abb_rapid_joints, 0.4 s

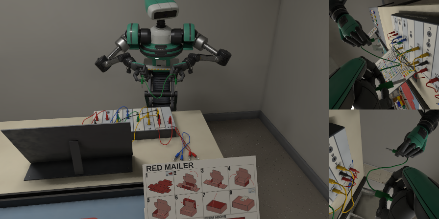R joints 44 44 -33 113 63 -45 -74, 589 -101 258, 89 9 -44, -9 100 2, 2, tips 17 34 106, 19 57 107, 7 45 63, -10 44 56, -22 42 50. L joints 59 53 -51 112 64 -35 -65, 593 95 258, 90 -7 -44, 8 100 0, 2, tips 18 -34 106, 19 -56 108, 7 -45 63, -10 -42 56, -22 -42 51. Torso joints 265. Base. Camera 2158 44 924, -88 -1 -48, -1 100 0
T_ROB_R: MoveAbsJ [44.4,44.0,-32.8,112.9,63.2,-45.3,-74.3], vmax, fine, tool0;
T_ROB_R: g_MoveTo 2.3;
T_ROB_R: Set_thumb [17.4,33.8,106.5];
T_ROB_R: Set_index [18.6,57.4,107.5];
T_ROB_R: Set_middle [6.5,44.9,62.8];
T_ROB_R: Set_ring [-9.9,43.6,55.6];
T_ROB_R: Set_little [-21.9,41.7,50.4];
T_ROB_L: MoveAbsJ [58.8,52.7,-51.2,112.2,64.3,-35.5,-65.3], vmax, fine, tool0;
T_ROB_L: g_MoveTo 1.6;
T_ROB_L: Set_thumb [17.6,-33.9,106.2];
T_ROB_L: Set_index [18.5,-56.3,107.7];
T_ROB_L: Set_middle [6.6,-44.6,62.9];
T_ROB_L: Set_ring [-10.4,-42.4,56.1];
T_ROB_L: Set_little [-21.9,-41.6,51.4];
Set_torso [265.5];
Set_base [0.0,0.0,0.0];

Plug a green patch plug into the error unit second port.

T_ROB_R: MoveAbsJ [44.5,43.8,-32.9,112.7,63.0,-45.4,-74.3], vmax, fine, tool0;
T_ROB_R: g_MoveTo 0.0;
T_ROB_R: Set_thumb [18.1,39.0,104.3];
T_ROB_R: Set_index [19.5,52.3,105.1];
T_ROB_R: Set_middle [6.5,44.9,62.9];
T_ROB_R: Set_ring [-10.1,43.8,55.5];
T_ROB_R: Set_little [-21.4,41.2,51.2];
T_ROB_L: MoveAbsJ [58.7,52.8,-51.2,112.1,64.6,-35.4,-65.5], vmax, fine, tool0;
T_ROB_L: g_MoveTo 0.3;
T_ROB_L: Set_thumb [18.5,-43.5,100.8];
T_ROB_L: Set_index [21.5,-44.5,100.1];
T_ROB_L: Set_middle [6.6,-44.6,62.8];
T_ROB_L: Set_ring [-10.6,-42.7,55.7];
T_ROB_L: Set_little [-21.2,-40.7,52.2];
Set_base [13.6,-92.3,4.2];
